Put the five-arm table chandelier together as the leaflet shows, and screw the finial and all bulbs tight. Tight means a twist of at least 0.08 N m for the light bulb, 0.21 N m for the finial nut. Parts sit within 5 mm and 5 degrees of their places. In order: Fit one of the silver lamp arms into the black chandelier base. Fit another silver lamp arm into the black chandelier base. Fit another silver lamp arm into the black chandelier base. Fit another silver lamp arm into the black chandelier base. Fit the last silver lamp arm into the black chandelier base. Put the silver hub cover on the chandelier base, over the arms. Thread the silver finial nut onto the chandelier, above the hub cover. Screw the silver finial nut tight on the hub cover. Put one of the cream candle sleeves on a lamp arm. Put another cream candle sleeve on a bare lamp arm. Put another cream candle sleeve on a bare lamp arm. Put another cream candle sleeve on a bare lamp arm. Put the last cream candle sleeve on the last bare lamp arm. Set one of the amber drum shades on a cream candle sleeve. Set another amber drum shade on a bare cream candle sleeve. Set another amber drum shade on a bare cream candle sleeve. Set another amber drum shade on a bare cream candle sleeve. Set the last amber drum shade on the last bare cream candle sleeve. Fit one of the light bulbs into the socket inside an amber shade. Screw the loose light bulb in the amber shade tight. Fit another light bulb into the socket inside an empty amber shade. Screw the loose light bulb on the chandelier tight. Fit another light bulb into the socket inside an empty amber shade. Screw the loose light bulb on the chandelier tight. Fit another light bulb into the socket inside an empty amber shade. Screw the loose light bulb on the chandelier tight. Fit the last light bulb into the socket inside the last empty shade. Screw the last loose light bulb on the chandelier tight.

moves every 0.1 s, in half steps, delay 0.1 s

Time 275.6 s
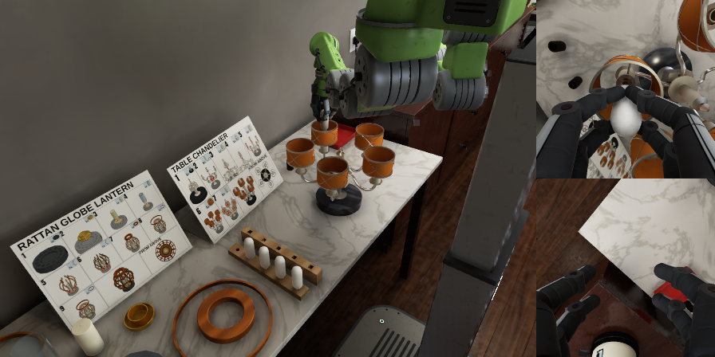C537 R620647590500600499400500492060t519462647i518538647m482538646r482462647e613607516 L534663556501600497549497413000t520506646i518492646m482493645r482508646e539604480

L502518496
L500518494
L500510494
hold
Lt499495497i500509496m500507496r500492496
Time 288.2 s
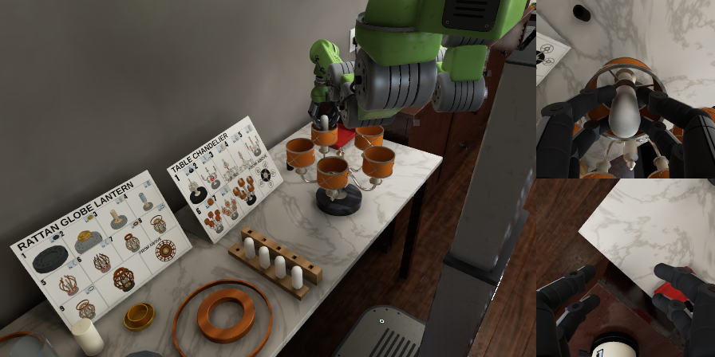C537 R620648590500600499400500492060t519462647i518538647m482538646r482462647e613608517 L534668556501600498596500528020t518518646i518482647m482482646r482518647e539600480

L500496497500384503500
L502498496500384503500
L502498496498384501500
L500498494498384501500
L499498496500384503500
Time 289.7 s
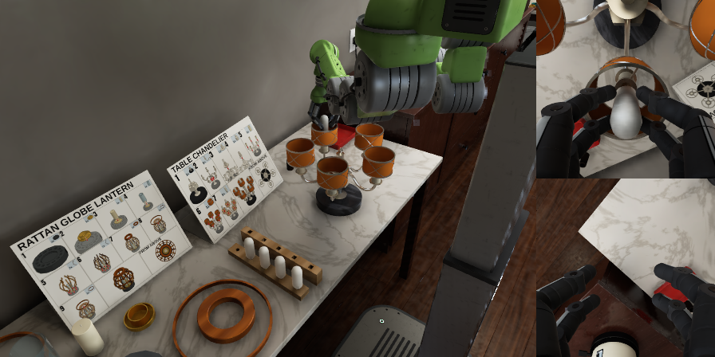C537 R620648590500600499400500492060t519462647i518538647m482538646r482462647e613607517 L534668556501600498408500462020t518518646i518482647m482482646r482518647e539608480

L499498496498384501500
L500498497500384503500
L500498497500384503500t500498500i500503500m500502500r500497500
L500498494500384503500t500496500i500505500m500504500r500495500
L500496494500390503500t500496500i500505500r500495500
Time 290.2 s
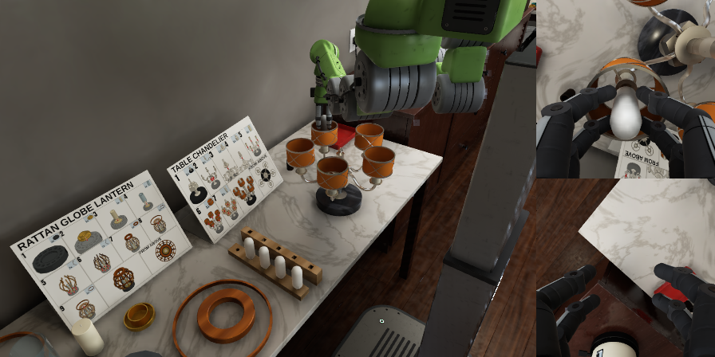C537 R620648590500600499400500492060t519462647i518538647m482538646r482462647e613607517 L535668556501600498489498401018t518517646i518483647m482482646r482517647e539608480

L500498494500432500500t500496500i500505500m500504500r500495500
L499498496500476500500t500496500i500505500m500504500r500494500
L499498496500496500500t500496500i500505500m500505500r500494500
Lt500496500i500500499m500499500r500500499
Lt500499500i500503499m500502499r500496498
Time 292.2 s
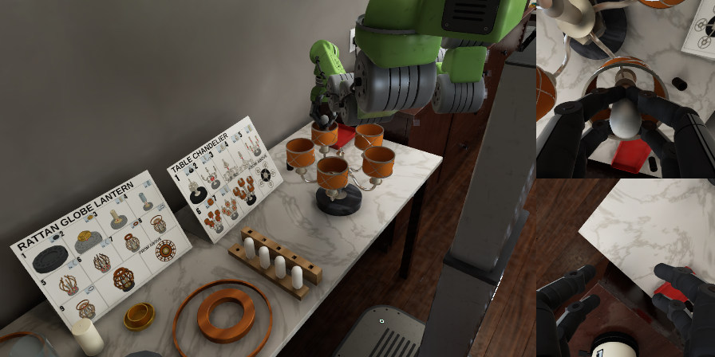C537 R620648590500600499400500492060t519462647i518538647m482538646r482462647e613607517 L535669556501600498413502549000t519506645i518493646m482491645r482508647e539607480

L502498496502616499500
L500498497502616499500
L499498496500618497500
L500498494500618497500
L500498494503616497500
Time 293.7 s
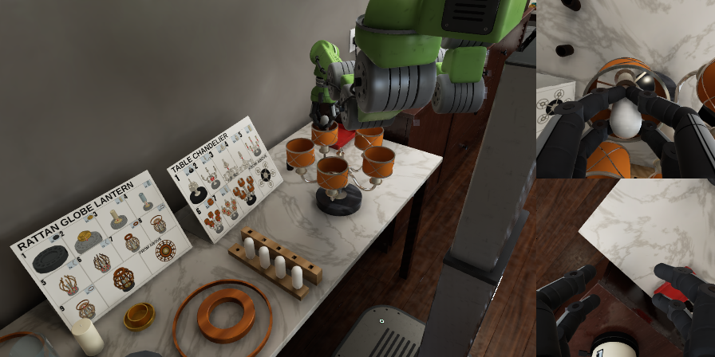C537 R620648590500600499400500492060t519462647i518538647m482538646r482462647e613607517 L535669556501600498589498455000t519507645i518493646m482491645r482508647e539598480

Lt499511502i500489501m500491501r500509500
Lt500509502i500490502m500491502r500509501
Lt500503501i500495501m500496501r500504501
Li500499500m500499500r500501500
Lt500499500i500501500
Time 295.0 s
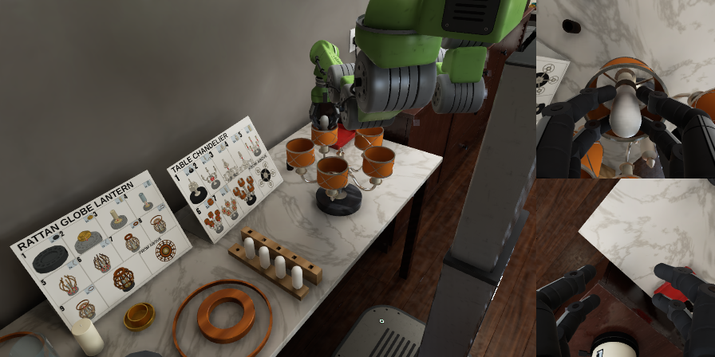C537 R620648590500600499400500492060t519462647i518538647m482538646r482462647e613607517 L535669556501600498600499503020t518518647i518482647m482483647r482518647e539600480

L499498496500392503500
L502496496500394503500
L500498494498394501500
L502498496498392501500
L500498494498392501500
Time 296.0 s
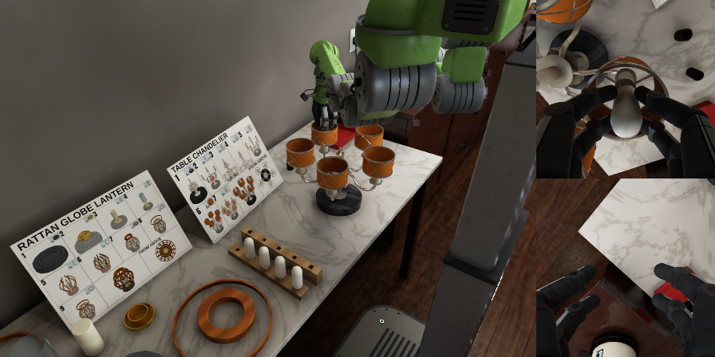C537 R620648590500600499400500492060t519462647i518538647m482538646r482462647e613607517 L535669556501600498456502590014t518515647i518485647m482485647r482515647e539606480

Lt500494500i500506500m500506500r500495500
Lt500499500i500501500m500501500r500494500
L500498494t500496498i500505498m500505498r500495498
Lt500493496i500510495m500510495r500491495
L500500494500506500500i500511495m500511495r500491495
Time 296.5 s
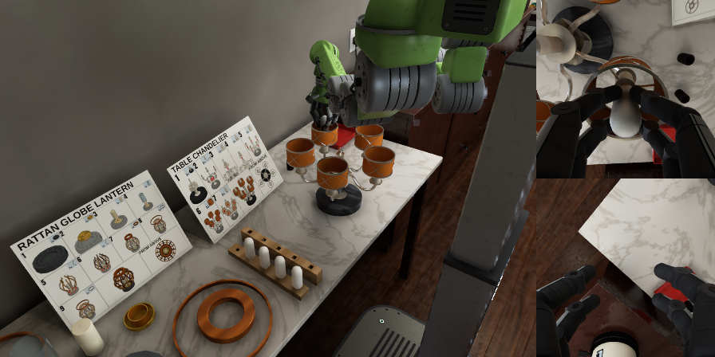C537 R620648590500600499400500492060t519462647i518538647m482538646r482462647e613607517 L535669556501600499433501574005t519510647i518489647m482489647r482511647e539607479

L499498496500542500500t500493497m500511496r500490496
L499496496499580498500
L500496497500598497500i500510496m500509496
L500496497503602497500t499493498i500511496m500510496r500490496
L500496497503602497500t499493497i500512495m500511495r500489495
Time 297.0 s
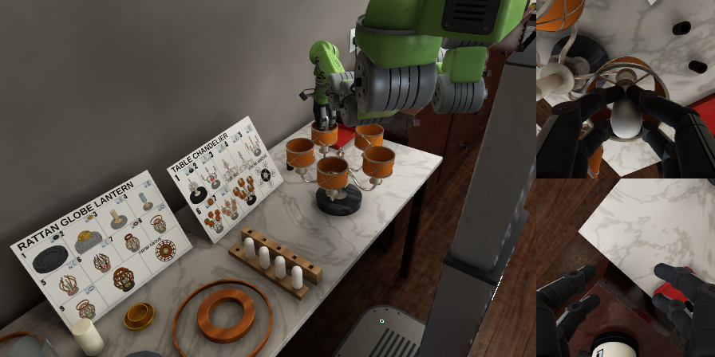C537 R620648590500600499400500492060t519462647i518538647m482538646r482462647e613607517 L535669556501600498485502599001t519508646i518491646m482493646r482509646e539606480

L499496496502602499500t499492496i500513494m500512494r500488494
L500498497502602499500i500513494
L502498496502602499500r500488495
L502496496502602499500t499493497
L502496496502602499500
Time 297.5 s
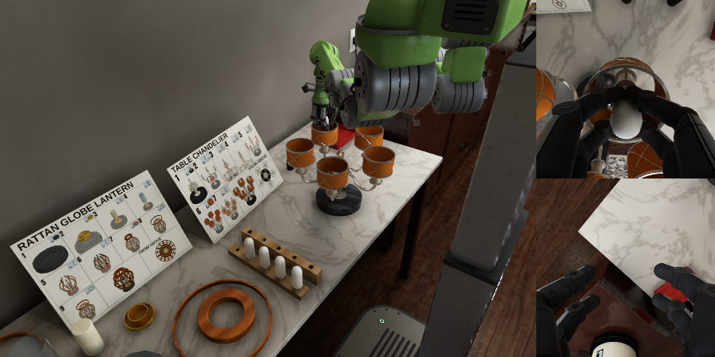C537 R620648590500600499400500492060t519462647i518538647m482538646r482462647e613607517 L535669556501600498571501570000t520506645i518492646m482493646r482508646e539603480

L499496496503602497500
L499498496503602497500t499495498i500511496m500509496r500490496
L499498496502602499500t499496498i500510496m500507497r500492496
L500498497502598499500t498495498i500511496m500508497r500490496
L500498497500576497500t498495498i500513495m500509496r500487495
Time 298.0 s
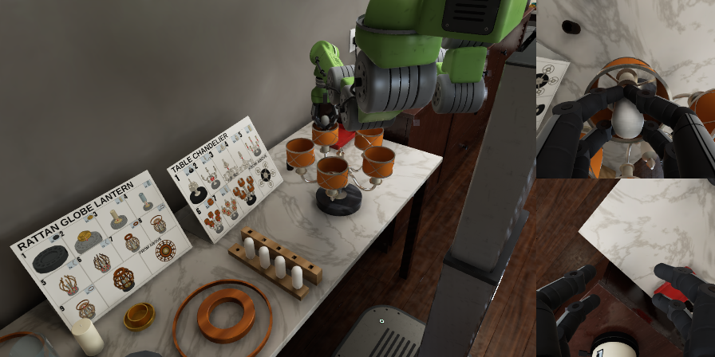C537 R620648590500600499400500492060t519462647i518538647m482538646r482462647e613607517 L535669556501600498599499483000t521504645i518492646m482497644r482510646e539601479

L499498496500550500500i500513494r500486494
L499498496500524500500t498496498i500514494m500507497r500485494
L500498494500508500500r500484493
hold
hold
Lt499496498
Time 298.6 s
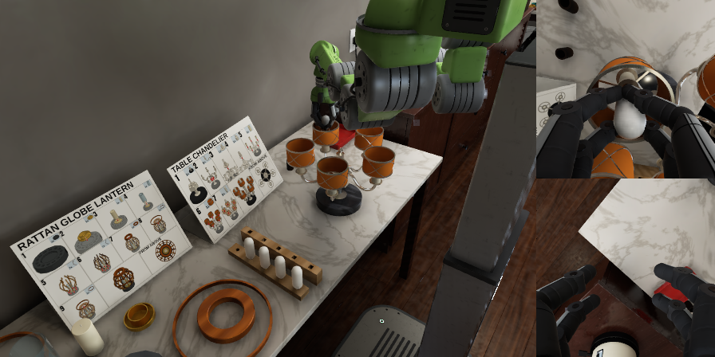C537 R620648590500600499400500492060t519462647i518538647m482538646r482462647e613607517 L535669556501600498589498454000t521502644i518491646m482500644r482511647e539599480

Lt499501500i500509496m500500499r500489495
Lt497509502i500499499m500490502r500499498
Lt497514502i500492500m500483503r500506499
Lt497515503i500491501m500482504r500506500
Lt498515503i500493501m500485502r500505500
Lt498512502m500495500
Lt498510502r500502500
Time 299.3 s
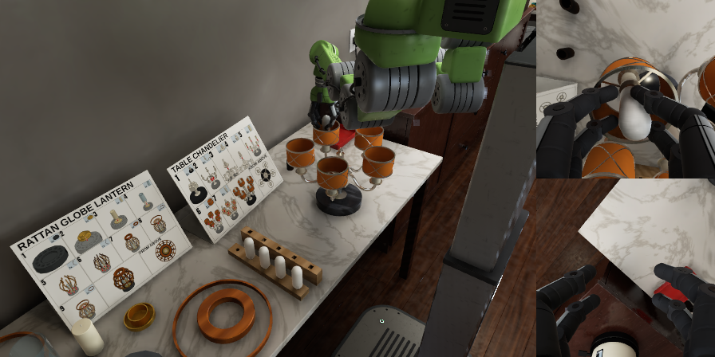C537 R620648590500600499400500492060t519462647i518538647m482538646r482462647e613607517 L534669557501600498589498454014t520514646i518484647m482483647r482517647e539599480

Lt499500500m500501500r500501500
Lt500496500m500501500r500499500
hold
hold
hold
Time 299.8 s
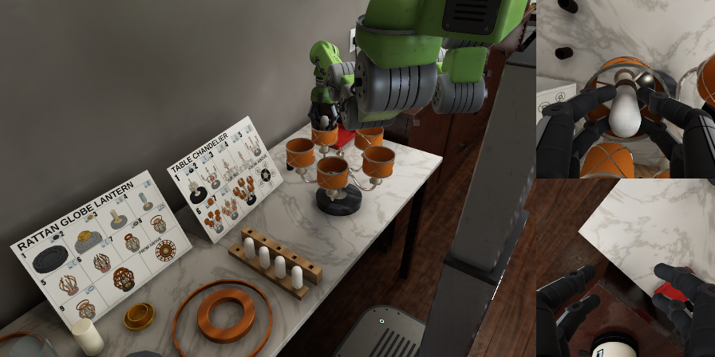C537 R620648590500600499400500492060t519462647i518538647m482538646r482462647e613607517 L535669556501600498588498453020t518519647i518483647m482482646r482518647e539599480

L499482496500488500500t501502500i500497500m500498500r500502500
L500466494500476500500
L502452496501464502500i500498500r500502500
L500446494500458500500
L498442494500464500500
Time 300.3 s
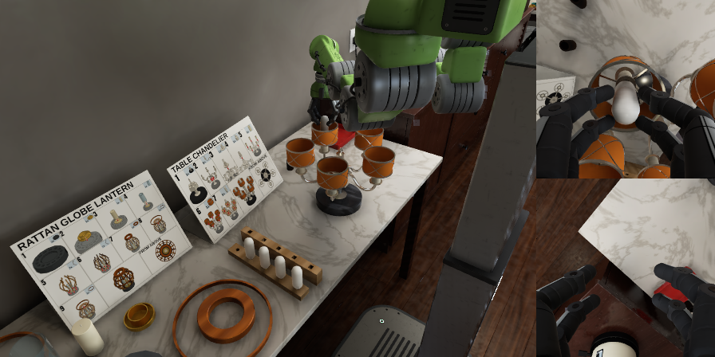C537 R620648590500600499400500492060t519462647i518538647m482538646r482462647e613607517 L534663556501600498595499468024t519520647i518480647m482480646r482519647e539598479

L492448491498476501500
L479460479498482501500
L460474466500482500500
L438496450500476500500
L419512438498470501500
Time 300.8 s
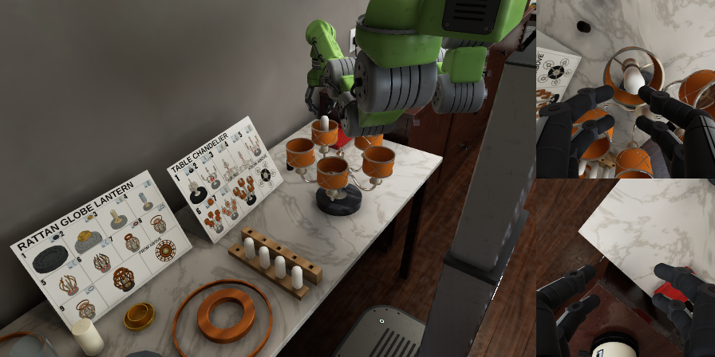C537 R620648590500600499400500492060t519462647i518538647m482538646r482462647e613607517 L530652553501600499600499492024t519520647i518480647m482480646r482520647e537596476

L407524430498468501500
L403528428498466501500
L405530424498464501500
L408530421498462501500
R502498496 L414532416498462501500
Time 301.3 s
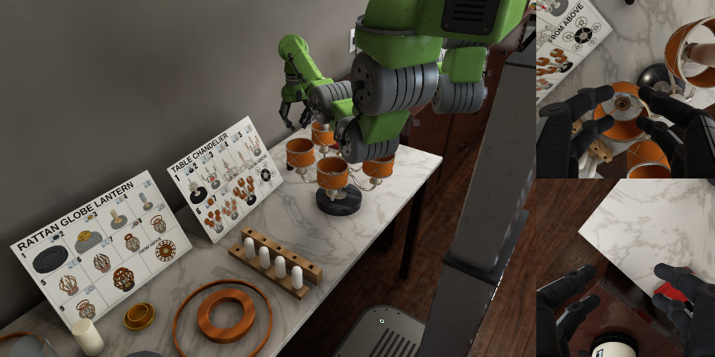C537 R620648590500600499400500492060t519462647i518538647m482538646r482462647e613607517 L506657535501600500597500523024t519520647i518480647m482480646r482520647e527607462

L420532411498462501500
L427532401500462500500
L435532398500462500500
L445532391498460501500
L453532388498460501500
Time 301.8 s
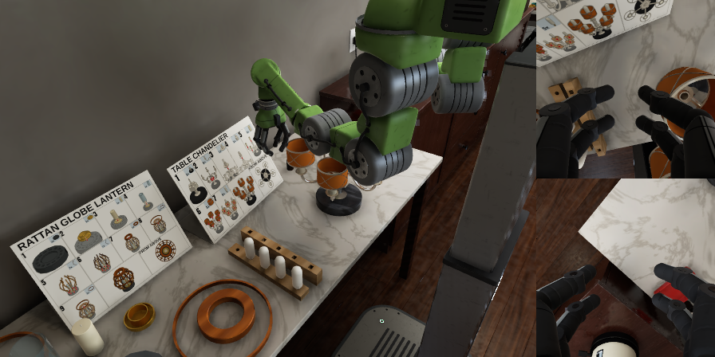C537 R620648590500600499400500492060t519462647i518538647m482538646r482462647e613607517 L485666511501600500583499555024t519520647i518480647m482480646r482520647e522617444

L464532385498462501500
L473532383497462500500
L483532380497462500500
L490532379498464501500
L494534378498464501500
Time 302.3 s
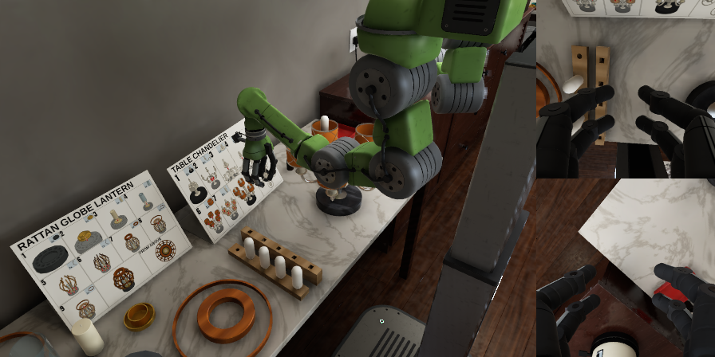C537 R620648590500600499400500492060t519462647i518538647m482538646r482462647e613607517 L476674481500600501558499582024t519520647i518480647m482480647r482520647e527626424

L496538379499464498500
L497550386499466498500
L499564398497470500500e544518459
L500574423498478501500
L499578448498486501500
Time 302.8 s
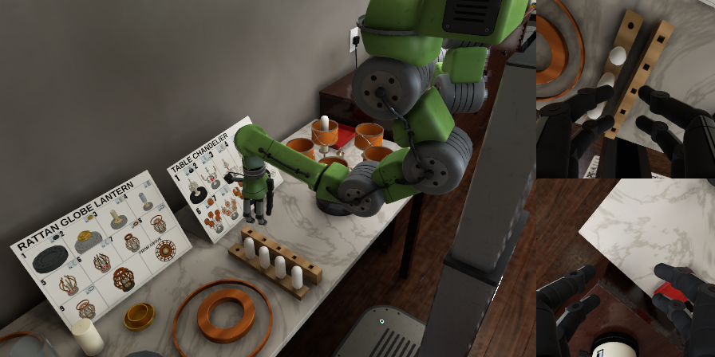C537 R620648590500600499400500492060t519462647i518538647m482538646r482462647e613607517 L475686451500600501529499596024t519520647i518480647m482480646r482520647e539632409

L499566472498492501500
L499548487
L500526494
hold
hold
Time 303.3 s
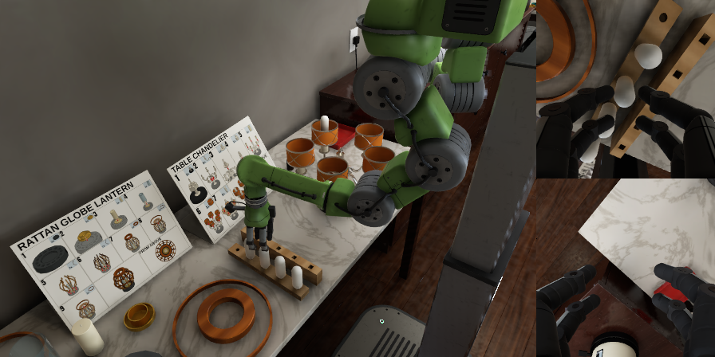C537 R620648590500600499400500492060t519462647i518538647m482538646r482462647e613607517 L475701444500600500522500597024t519520647i518480647m482480647r482520647e542637406

hold
hold
L500500500
hold
L500500500
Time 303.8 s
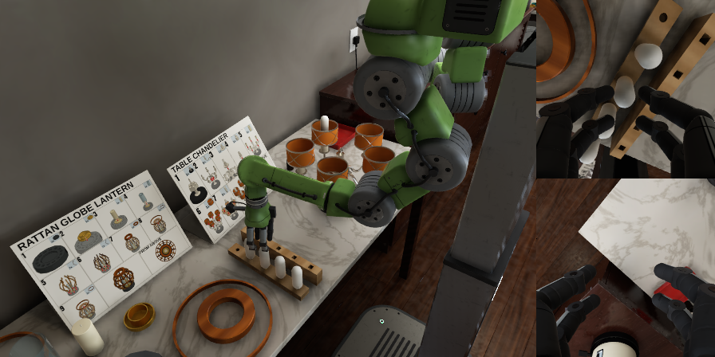C537 R620648590500600499400500492060t519462647i518538647m482538646r482462647e613607517 L475701444500600500522500597024t519520647i518480647m482480647r482520647e542637406

L502500499
hold
hold
L503516495
L505534493
L505548493
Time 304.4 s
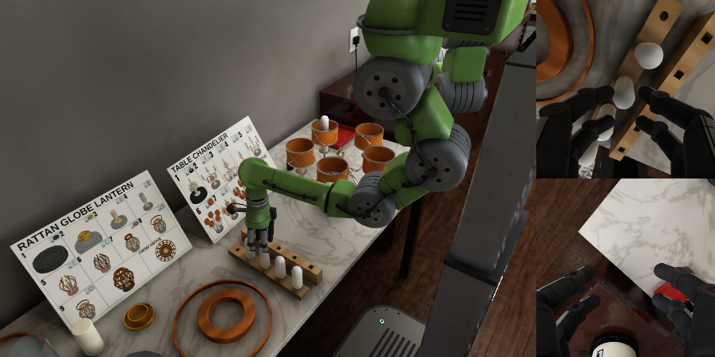C537 R620648590500600499400500492060t519462647i518538647m482538646r482462647e613607517 L475704444500600500523500597024t519520647i518480647m482480647r482520647e542637406

L500550497500500500500
L500546497
L500536497
L500520497
hold
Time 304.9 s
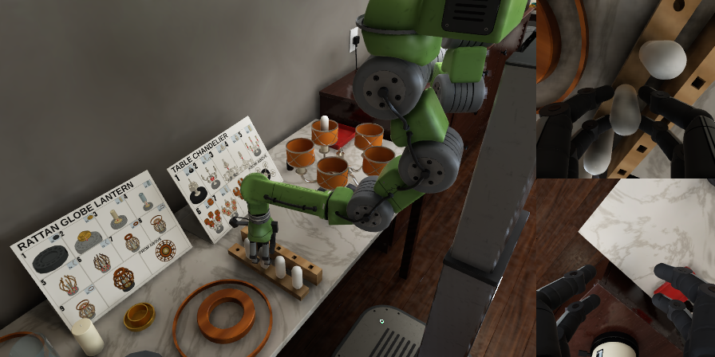C537 R620648590500600499400500492060t519462647i518538647m482538646r482462647e613607517 L475716443501600500523500597024t519520647i518480647m482480647r482520647e542640406

hold
Lt500496500i500503500m500503500r500497500
Lt500494500i500506500m500505500r500495500
Lt500494500r500495500
Lt500494500i500506500m500505500r500495500
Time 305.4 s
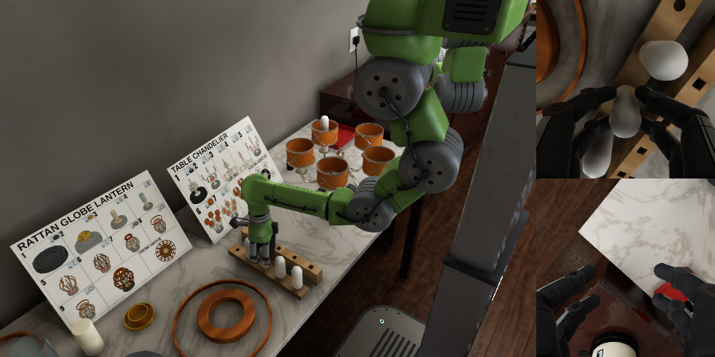C537 R620648590500600499400500492060t519462647i518538647m482538646r482462647e613607517 L475716444500600500523500597016t519516647i518484647m482483647r482517647e542640406

Lt500494500i500506500m500505500r500495500
Lt500494500i500506500m500505500r500495500
Lt500494500i500506500m500505500r500495500
Lt500497499i500503499m500503499r500497499
Lt499495497i500507496m500508496r500492496
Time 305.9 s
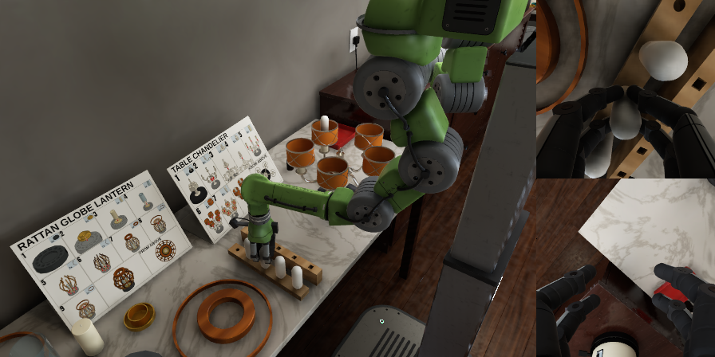C537 R620648590500600499400500492060t519462647i518538647m482538646r482462647e613607517 L475716444500600500523500597001t519508648i518491648m482488647r482512648e542640406

Lt499493495i500512494m500513494r500487494
Lt500492496i500512494m500513494r500486494
Lt500495497i500509496m500511495r500489495
Lt500496498i500506497m500508497r500491496
hold
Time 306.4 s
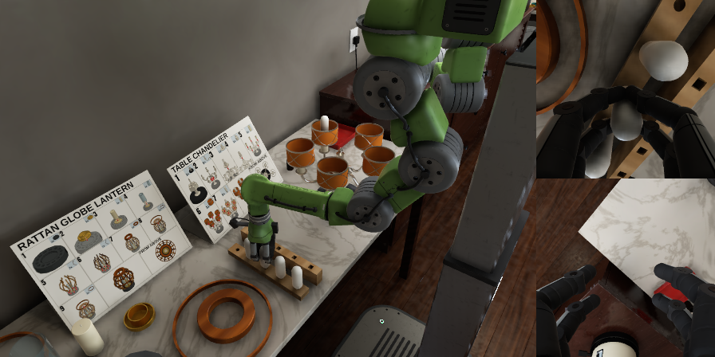C537 R620648590500600499400500492060t519462647i518538647m482538646r482462647e613607517 L475716444500600500523500597000t519506645i518493646m482490645r482510646e542640406

hold
L500484497i500507497
L500466497
L502452499
L501444502500498500500
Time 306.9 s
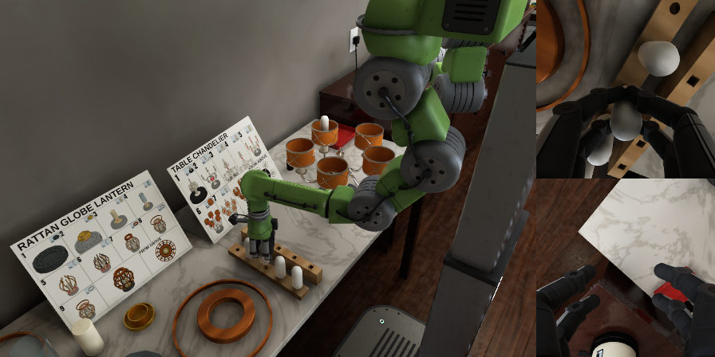C537 R620648590500600499400500492060t519462647i518538647m482538646r482462647e613607517 L475711443500600500523500597000t519506645i518493645m482490646r482510646e542640406

L501428510500492500500t499495498i500508496m500508496r500491496
L503410521499486498500i500509496m500510496r500490496
L506402543499474498500t499494497i500511495m500511495r500488495
L508402564502462499500
L511412583502450499500t499493497
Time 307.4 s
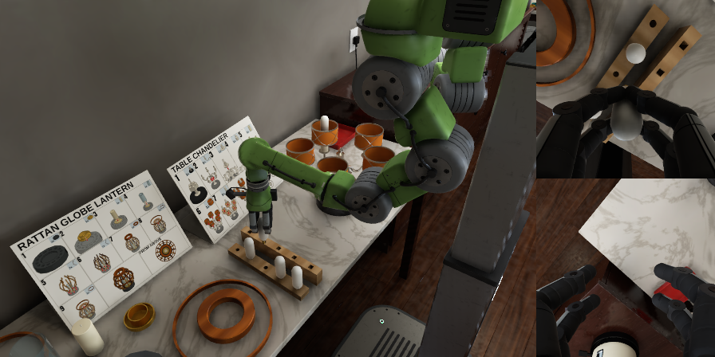C537 R620648590500600499400500492060t519462647i518538647m482538646r482462647e613607517 L476689451499600500508500600000t519506645i518493645m482491645r482510646e541635407

L513426597499440498500
L514438607499434498500
L513444613502432499500
L515448614502432499500
L516450613500432500500
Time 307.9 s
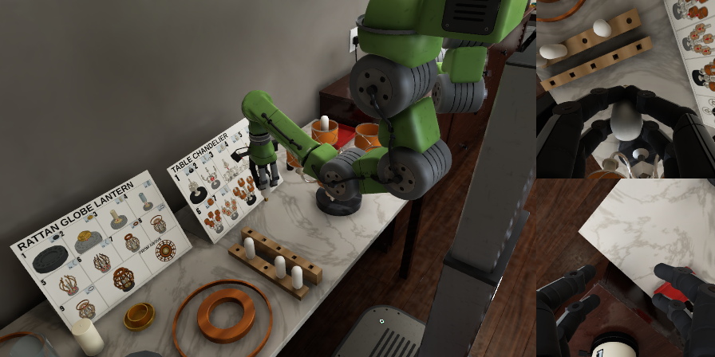C537 R620648590500600499400500492060t519462647i518538647m482538646r482462647e613607517 L480671479500600499452500588000t519505645i518493645m482491645r482509646e530629421

L518450612501430502500
L521450609503430500500
L528446605503428500500
L535444602503424500500
L550442594501422502500
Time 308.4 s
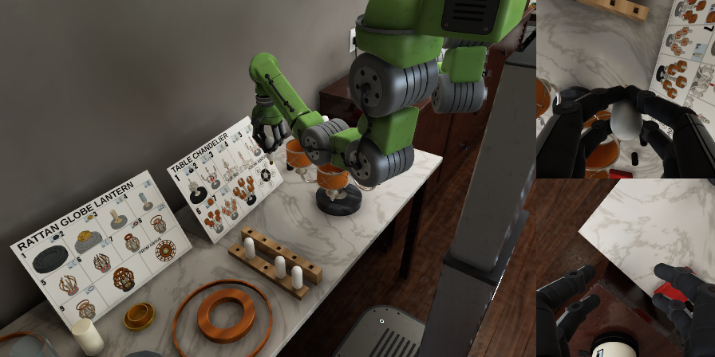C537 R620648590500600499400500492060t519462647i518538647m482538646r482462647e613607517 L486658509500600499408500540000t519505645i518493645m482491645r482509646e522621444

L564442585501420502500
L577442573504420502500
L587442560504420502500
L598440545503422500500
L605442533503424500500
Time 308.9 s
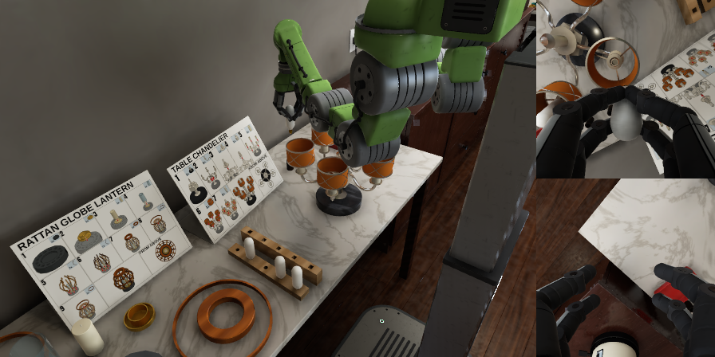C537 R620648590500600499400500492060t519462647i518538647m482538646r482462647e613607517 L505643530499600499406498467000t519505645i518493645m482491645r482509646e526609461

L610448523502426499500
L614450518500428500500
L614454515500430500500
L615460514503428500500
L620476513503426500500
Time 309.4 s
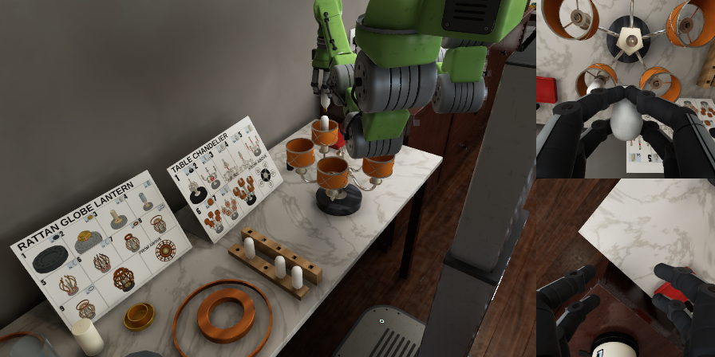C537 R620648590500600499400500492060t519462647i518538647m482538646r482462647e613607517 L536629537498600499447498415000t519505645i518493645m482491645r482509646e539595465

L620492513502428499500
L612520514502432499500
L603548511502438499500
L580578507502452499500
L556598504503464500500
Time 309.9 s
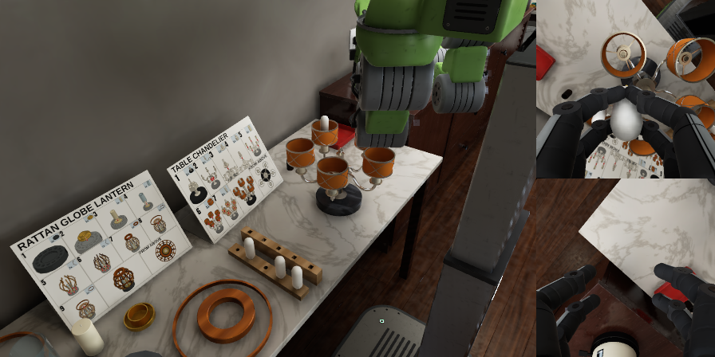C537 R620648590500600499400500492060t519462647i518538647m482538646r482462647e613607517 L566634541498600498506498400000t519505645i518493645m482491645r482509646e554596470

L533604501503478500500
L517594498502488499500
L507574496
L500554494
L499528496
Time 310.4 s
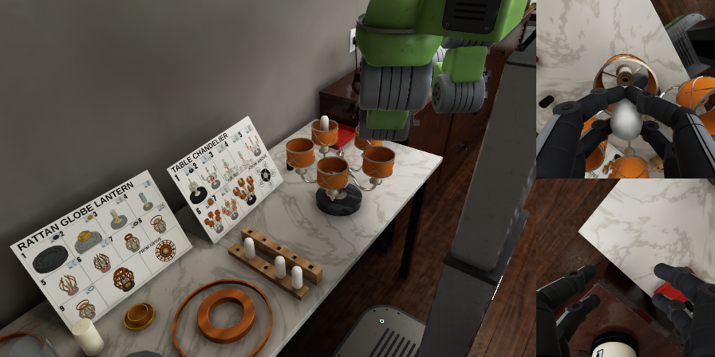C537 R620648590500600499400500492060t519462647i518538647m482538646r482462647e613607516 L573658543498600498521498402000t519505645i518493645m482491645r482509646e558615471

hold
hold
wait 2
Le498468491
L498498494
hold
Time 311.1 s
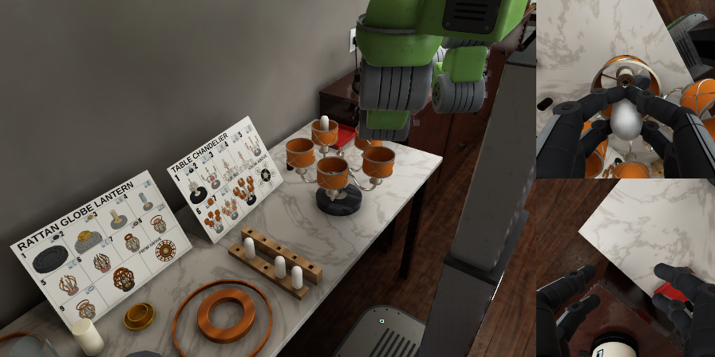C537 R620648590500600499400500492060t519462647i518538647m482538646r482462647e613607517 L573660542499600499520499402000t519505645i518493645m482491645r482509646e558618470

L499496496
hold
hold
hold
L500506497500498500500
L502512499498498501500
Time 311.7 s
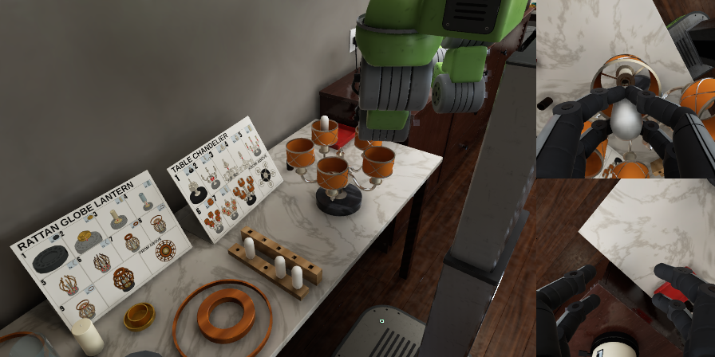C537 R620648590500600499400500492060t519462647i518538647m482538646r482462647e613607517 L572660542499600499520499402000t519505645i518493645m482491645r482509646e558618470

L502520499
L500524497
L499526496
L499524496
L500516494
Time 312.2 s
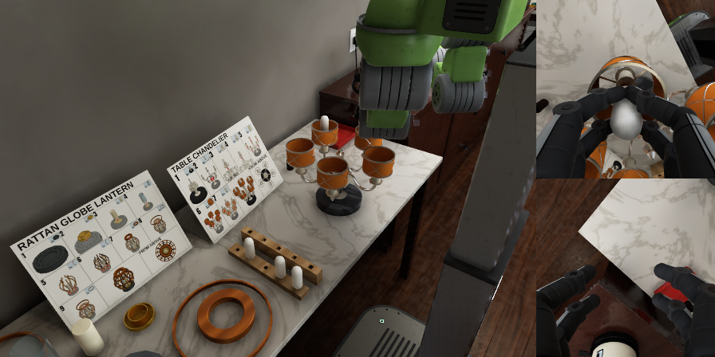C537 R620648590500600499400500492060t519462647i518538647m482538646r482462647e613607517 L573666543498600497521498402000t519505645i518493645m482491645r482509646e558619470

hold
hold
L499500496500550500500
L499500496499598498500
L499500496497616500500
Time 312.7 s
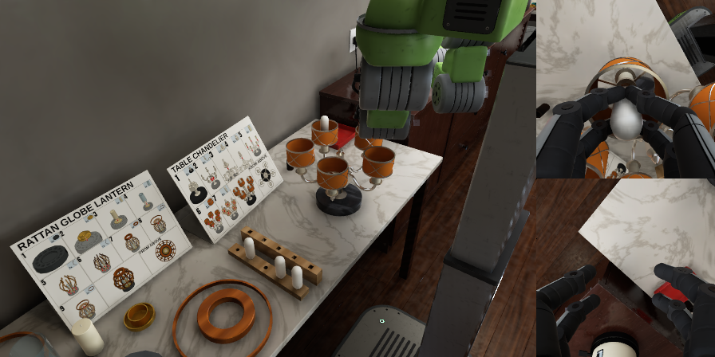C537 R620648590500600499400500492060t519462647i518538647m482538646r482462647e613607517 L573668543498600498507498400000t519505645i518493645m482491645r482509646e558620469

L498500494497616500500
L499500493499618498500
L499500493499618498500
L499500496497616500500
L499502496497618500500
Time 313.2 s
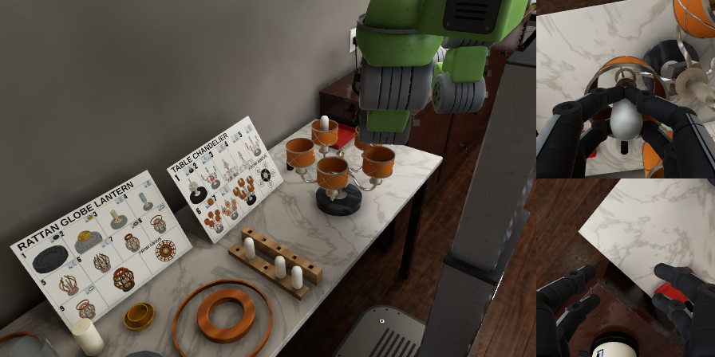C537 R620648590500600499400500492060t519462647i518538647m482538646r482462647e613607517 L573668542497600499415497447000t519505645i518493645m482491645r482509646e558619468

L499502496499618498500
L498500494499618498500
L496500495498618501500
L496500495498618501500
L499500496499616498500
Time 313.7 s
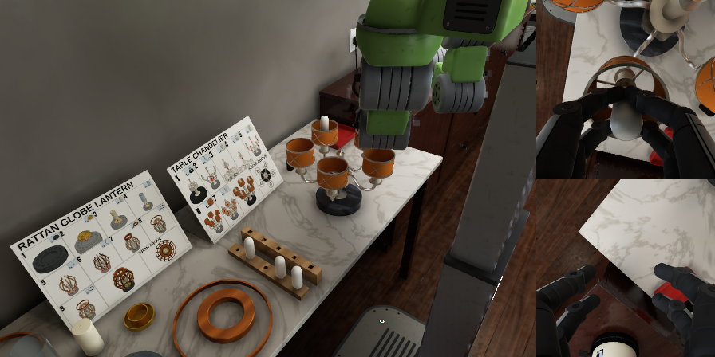C537 R620648590500600499400500492060t519462647i518538647m482538646r482462647e613607517 L572668542498600501414498551000t519505645i518493645m482491645r482509646e557618467

L497500497499616498500
L497500497497618500500
L497500497498618501500
L499500496499618498500
L497500497499618498500
